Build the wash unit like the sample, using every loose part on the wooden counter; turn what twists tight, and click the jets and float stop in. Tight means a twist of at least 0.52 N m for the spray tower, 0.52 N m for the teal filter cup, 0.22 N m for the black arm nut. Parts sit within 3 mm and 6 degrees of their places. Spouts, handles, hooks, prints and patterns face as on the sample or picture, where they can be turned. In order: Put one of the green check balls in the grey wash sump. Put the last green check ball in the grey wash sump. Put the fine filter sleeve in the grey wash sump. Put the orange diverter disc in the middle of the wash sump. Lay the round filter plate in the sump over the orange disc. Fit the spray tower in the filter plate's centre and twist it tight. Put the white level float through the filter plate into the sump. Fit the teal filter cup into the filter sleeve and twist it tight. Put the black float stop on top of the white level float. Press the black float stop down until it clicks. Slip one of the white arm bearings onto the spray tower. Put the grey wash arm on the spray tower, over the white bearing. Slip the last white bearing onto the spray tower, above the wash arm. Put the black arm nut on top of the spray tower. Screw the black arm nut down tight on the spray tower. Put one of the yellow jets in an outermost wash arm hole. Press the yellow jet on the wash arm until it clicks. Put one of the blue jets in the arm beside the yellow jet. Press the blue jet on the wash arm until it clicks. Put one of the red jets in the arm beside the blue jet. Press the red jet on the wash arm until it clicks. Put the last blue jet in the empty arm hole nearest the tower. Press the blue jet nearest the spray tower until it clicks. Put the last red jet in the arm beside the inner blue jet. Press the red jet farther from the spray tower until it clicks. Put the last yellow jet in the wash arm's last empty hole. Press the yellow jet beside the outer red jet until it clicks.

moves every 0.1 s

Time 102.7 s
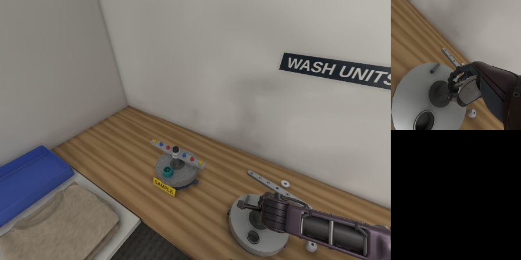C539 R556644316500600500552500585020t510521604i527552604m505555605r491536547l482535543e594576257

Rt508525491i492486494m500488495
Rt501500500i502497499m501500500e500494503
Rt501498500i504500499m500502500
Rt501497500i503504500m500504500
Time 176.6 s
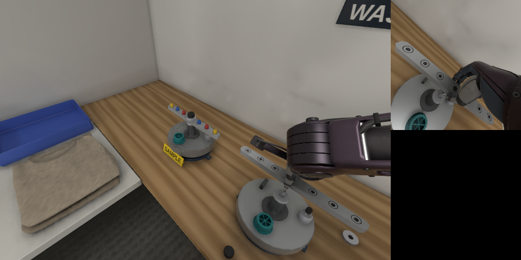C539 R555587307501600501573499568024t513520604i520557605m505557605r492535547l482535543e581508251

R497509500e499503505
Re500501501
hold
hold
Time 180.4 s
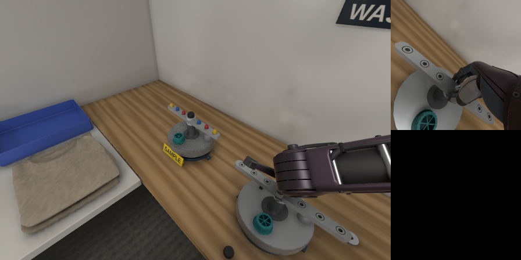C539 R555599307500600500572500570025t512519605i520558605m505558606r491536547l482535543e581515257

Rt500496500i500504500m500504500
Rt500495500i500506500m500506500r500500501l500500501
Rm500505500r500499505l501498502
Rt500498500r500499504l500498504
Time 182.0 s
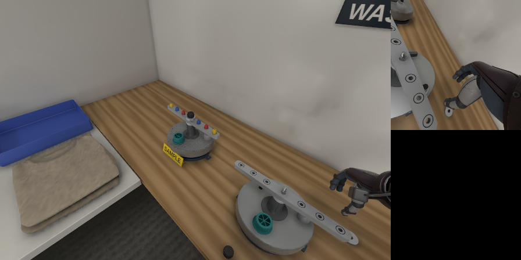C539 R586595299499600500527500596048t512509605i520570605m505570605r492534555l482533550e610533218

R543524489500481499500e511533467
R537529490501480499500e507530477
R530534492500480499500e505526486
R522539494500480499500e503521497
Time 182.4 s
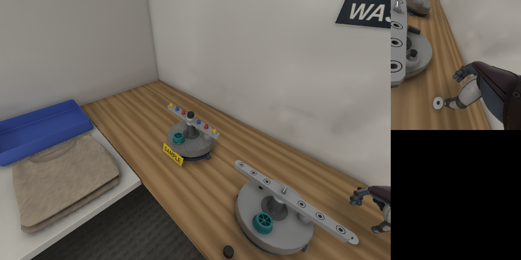C539 R602606295500600500500500600049t512508605i520570605m505570605r492534555l482533550e613545208

R514543497500481499500
R507543498501484499500
R502536499501490500500
R500523499500495500500
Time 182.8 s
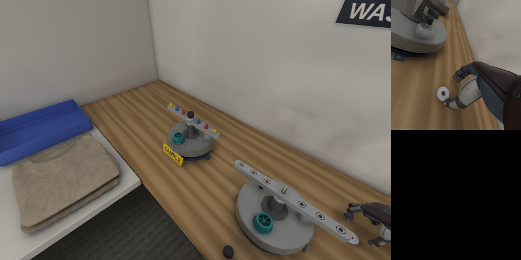C539 R606623294499600501479499598049t512508605i520570605m505570605r492534555l482533550e614553210

R499510500
hold
hold
hold
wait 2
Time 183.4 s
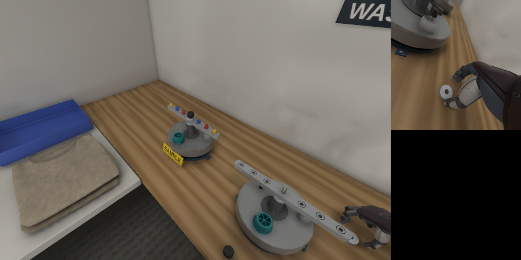C539 R606625294499600500477499597049t512508605i520570605m505570605r492534555l482533550e614554211

hold
R499508500
R499515500
R499519500500500499500
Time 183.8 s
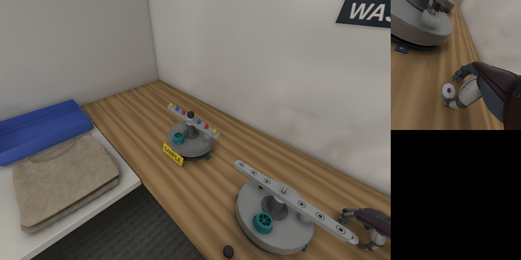C539 R606628294499600500477500597049t512508605i520570605m505570605r492534555l482533550e614555212

R498516500t501506500i500495500m500495500
R498510499
Rt500506500i500495500m500495500
Ri500495500m500495500
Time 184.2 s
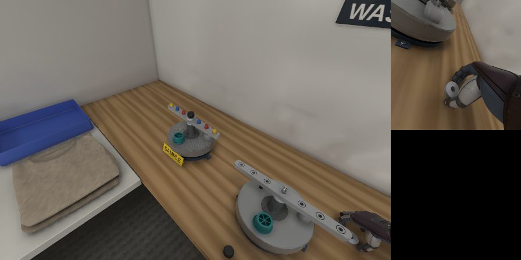C539 R606632294500600501477499597042t512511605i520565606m505565605r492534555l482533550e614557214

Ri500494500m500495500
Rm500495500
Rt501500500i500494500m500495500
Ri500494500m500495500
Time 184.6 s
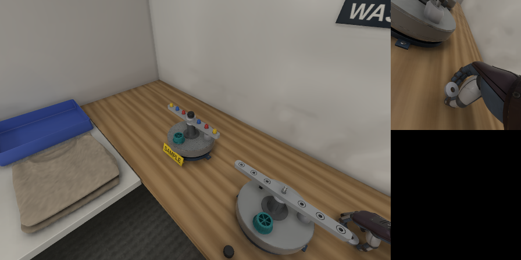C539 R606632294500600501477499597036t512511605i520561606m505559605r492534555l482533550e614557213

Ri500494500m500495500
Ri500493500m500495500
Ri500492499m500495500
Ri500491499m500500499
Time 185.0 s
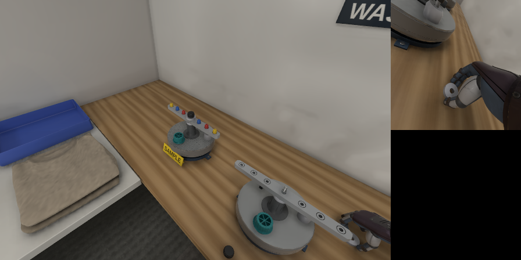C539 R606632294500600501477499597033t513510605i521557606m505555606r492534555l482533550e614557213

Ri499491499m500501499
Rt500502500i499497500m500499500
Rt500508499i499497498m500496499r500500499
Rt501513499i499495498m500494499r500500497l500500498
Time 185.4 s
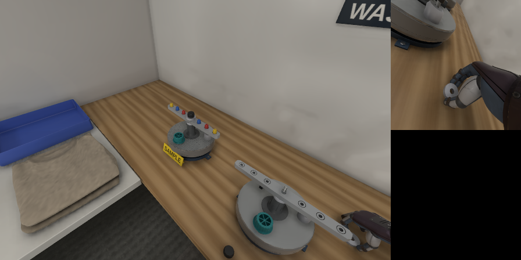C539 R606632294500600501477499597031t513511605i520554606m505555605r492534555l482533550e614557213

hold
Ri499494499l501500498
Rm500494498r500500498l501500498
Rr500500498
hold
R500500499r500500498l500500498
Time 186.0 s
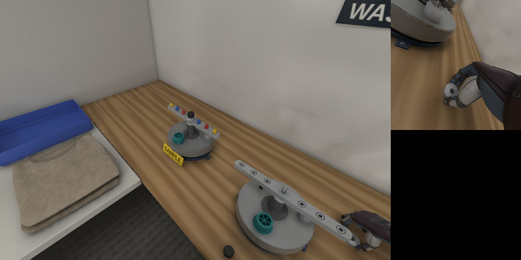C539 R606632294500600501477499597030t513511605i520553606m506554605r492534551l483533547e614557213

R499488500500499500500
R497472500e500487493
R490456502500498500500t500510499i499495499m499495499r499500498l500500498e500481492
R483450504500497500500t500508499i499496499m499496499r499501499l500501499e499479494
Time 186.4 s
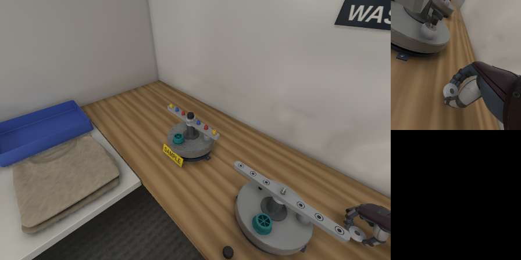C539 R604621295500600501475499597030t513511605i520553606m505554606r492534549l482533545e614554211

R474451507500496500500e498479500
R466455509499496500500t500509499l500501500
R459460511499496500500t500511499i499495498m500495498r500501499
R454465512500496500500l500501499
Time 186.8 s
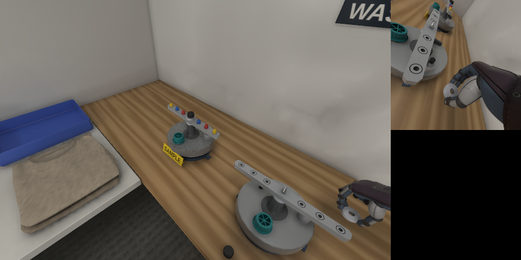C539 R592604298500600500470500596030t513511605i520553606m505554606r491535549l482534544e613544213

R452470513500496500500
R450472513500496500500r500501499e492477525
R450473514500496500500e489475528
R450474513500496500500e487475528
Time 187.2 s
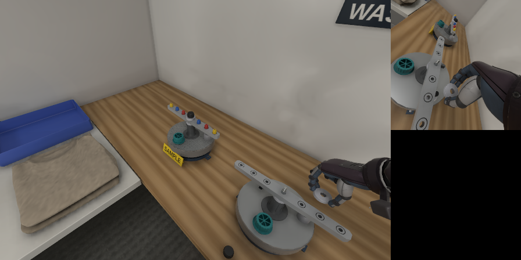C539 R571591304501600500465500594030t512511605i520553605m505554606r492536548l482535543e610535223

R450477513500497500500t500510499i500496499
R452482512500497501500t500508499m500496498
R466498508500497501500r500500501
R482511504l500500501
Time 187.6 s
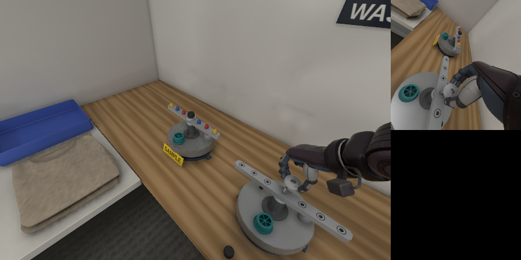C539 R555587308500600500461500592030t512511605i520553605m505554605r492536548l482535543e605528234

R494513501500499500500i499497499m500496499
hold
hold
hold
hold
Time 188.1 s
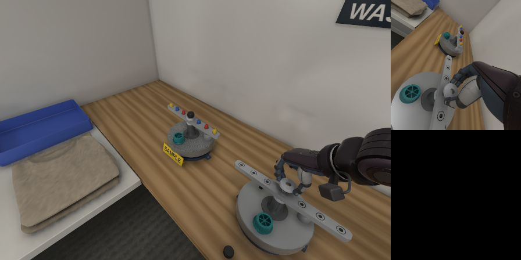C539 R554589308500600500460500592030t512511604i520553605m505554606r492536549l482535544e604530236

hold
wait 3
R498500500501500499500
R497501500503500498500
R497503499503500497500
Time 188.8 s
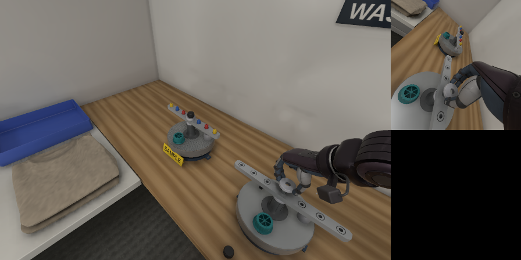C539 R554590308502600503460498592030t512511604i520553605m505554606r492536549l482535544e604530236

R498504499
R499505500
R499506500e500500501
R498506500
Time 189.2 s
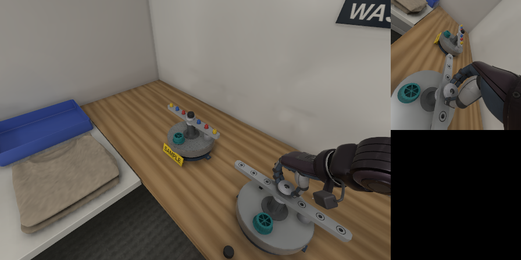C539 R554592308503600503460498592030t512511604i520553605m505554606r492536549l482535544e604530236

R498504500
R499503500
R499502500
R499502499
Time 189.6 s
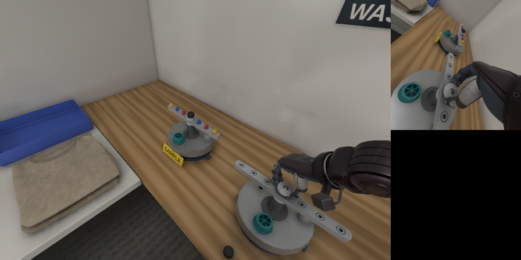C539 R554593308503600503460498592030t512511604i520553605m505554606r492536549l482535544e604531237

hold
R499501500
R499502500
R499503500
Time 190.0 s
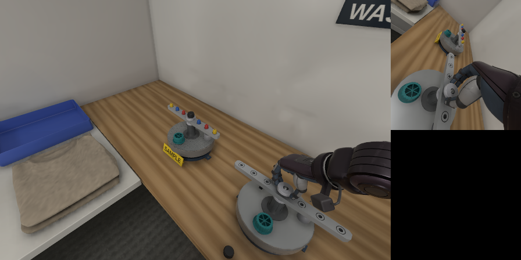C539 R554594308503600503460498592030t512511604i520553605m505554606r492536549l482535544e604531237

R499499500t501509499m500495498
R499499500
hold
hold
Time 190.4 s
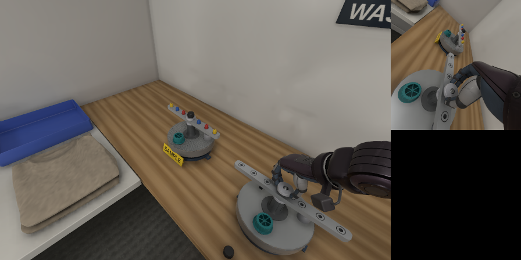C539 R554594308503600503460498592030t512511604i520553605m505554605r492536549l482535544e604531237

hold
hold
R499499500
R498497500
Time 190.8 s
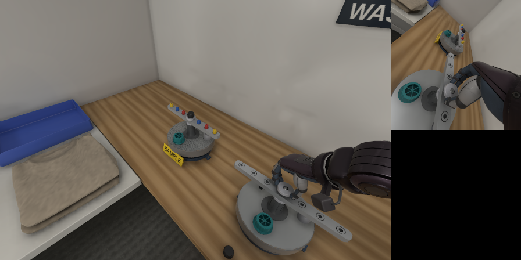C539 R554593308503600503460498592030t513511604i520553605m505554605r492536549l482535544e604531237

hold
hold
R499502499
R499503499501500501500
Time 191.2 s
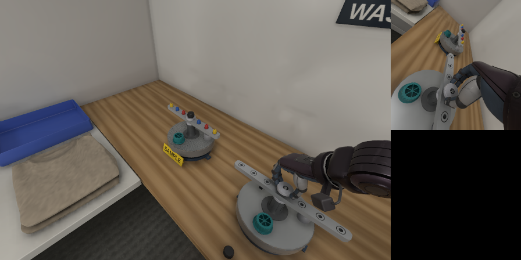C539 R554593308503600503460498592030t513511604i520553605m505554605r492536549l482535544e604531237

hold
R499500500500500500500
hold
hold
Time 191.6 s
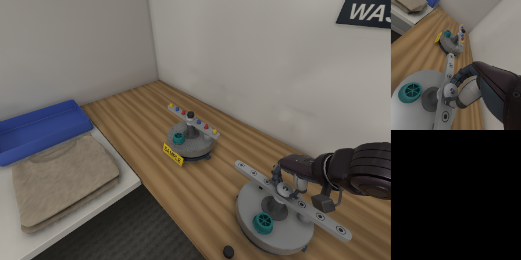C539 R554594308502600504460498592030t513511604i520553605m505554605r492536549l482535544e605531237

hold
R499500500
hold
R499501500
R498502500
R498503500
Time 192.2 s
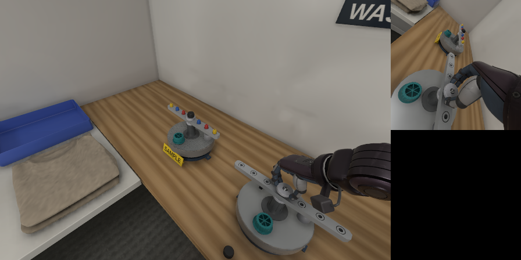C539 R554594308503600504460498592030t513511604i520553605m505554605r492536549l482535544e605532237

R499504500
R499505500
R499505500
hold
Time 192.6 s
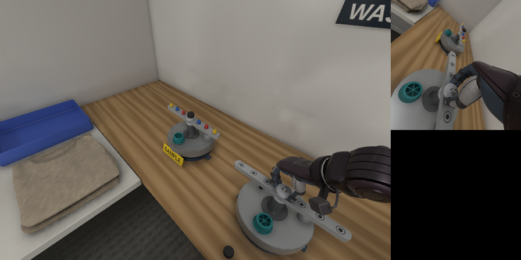C539 R554596308502600504460498592030t512511604i520553605m505554605r492536549l482535544e605533238

R499500500t500510499m500495498
Rt501510499
hold
hold
hold
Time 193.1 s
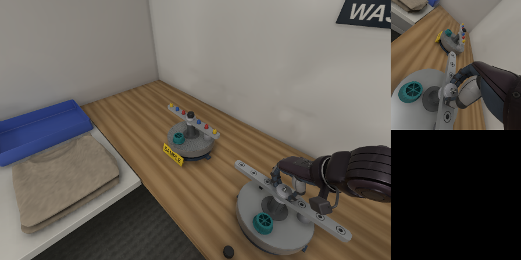C539 R554596308503600504460498592030t513511604i520553605m505554605r492536549l482535544e605532237

hold
Rt500505500i500498500m500497499
R499500500500499500500t500501500i500499500m500499500
Rt500498500i500502500m500502500
Rt500496500i500504500m500504500
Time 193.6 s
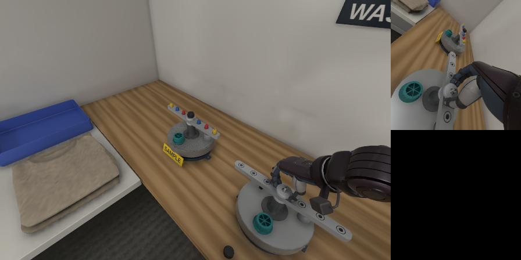C539 R554596308502600503460498591033t512509604i520554606m505555606r492536549l482535544e605532237

Rt500493500i500513500m500513500r500500501l500500501
Ri500516500m500512500r500499504l500500502
Ri500514499l501498504
Ri500506500m500503500r500500503l500499503
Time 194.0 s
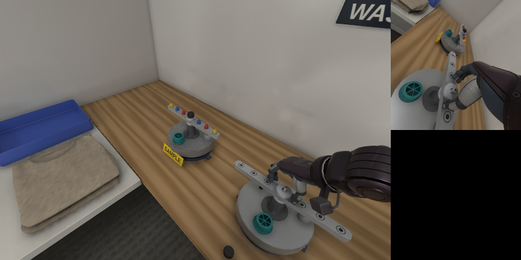C539 R554596308502600503460498591052t512504604i520570605m505568606r492535552l482534547e605533237

R498493499500498500500i500499500r500500502
R497482499500496500500t501500500r500500502l500500501
R493477496500491500500t500504500
R488482492499486500500t500507500
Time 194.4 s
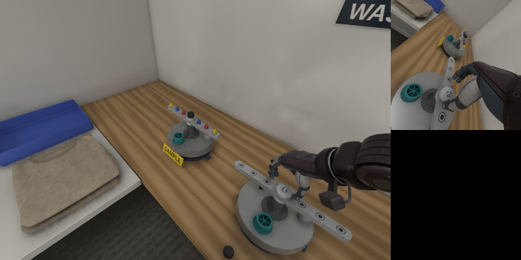C539 R552589307502600504452498587051t513505604i520568606m505568606r492535554l482534549e604530236

R482494487499483500500t500508500i500499500r500499501l500500501
R476506484499482500500
R472517481499481500500t500501500m500499500r500499501l501499501e499507509
R469524479499481500500t500504500i500497500m500496499
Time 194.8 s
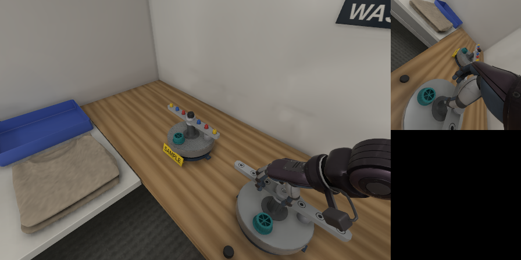C539 R543593300502600503431499572044t513511604i520567606m505567606r492534555l482533550e604531237

R467529478499481500500t500503500i500498500m500498500
R466532477498481500500t500505500i500498500m500498500
R467534477498481500500t500501500
R469535478499481501500
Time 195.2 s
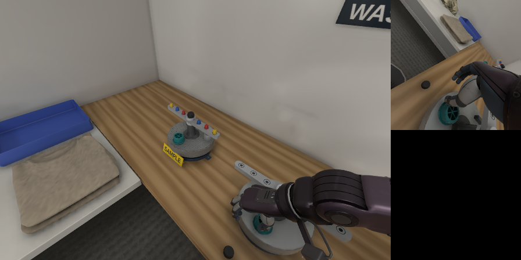C539 R530606291501600501414500551038t513514604i520565606m505565605r492534555l482533550e603538245

R472536481499482501500e492521523
R477538484499482501500m500501500e488524524
R483537489499485500500e489523521
R491531495500491500500
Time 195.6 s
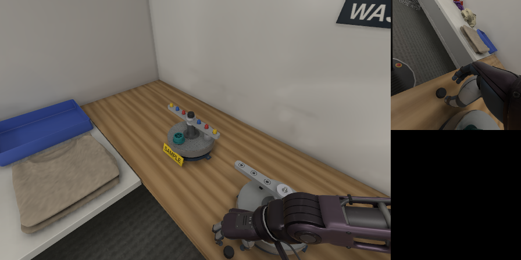C539 R522621285500600500405500531039t513514604i520565606m505566605r492534555l482533550e599547254

R497521498500496500500
hold
R499502500
hold
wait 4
